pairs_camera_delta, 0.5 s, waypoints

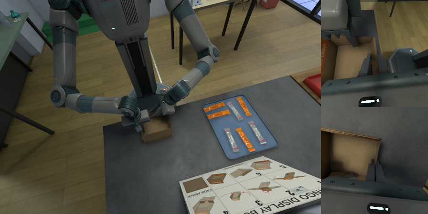R -103 133 815, 11 53 84, -96 28 -5, 2. L -52 45 838, -56 48 67, -26 -88 41, 22. Base. Camera 763, -11 -52 -85

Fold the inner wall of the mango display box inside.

R: position x=+0 y=+1 z=+5 rotation rx=+0.5 ry=-0.2 rz=+0.0 grip=-1 | L: position x=-1 y=-2 z=+3 rotation rx=-5.5 ry=+1.8 rz=-0.1 grip=-14 | base forward=+0 left=+0 turn_left=+0.0
